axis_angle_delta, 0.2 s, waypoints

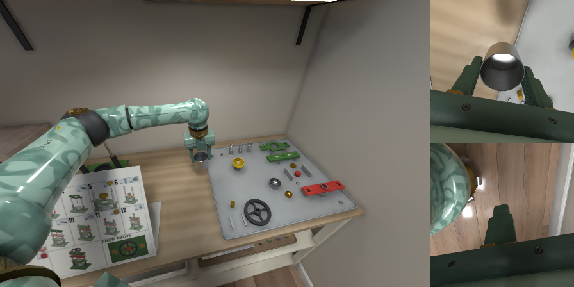R 151 -289 466, 19 -5 -98, 66 -73 17, 0. L 532 237 997, 0 0 -100, 55 -83 0, 57. Base. Head 20 38. Camera 137 30 1417, 74 27 -61, 34 -94 0

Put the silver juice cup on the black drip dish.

right position: 0.0 0.0 0.0
left position: -1.2 5.0 2.2; rotation: -0.13 0.80 0.58 0.8; gripper: 5.4
base: 0.0 0.0 0.0
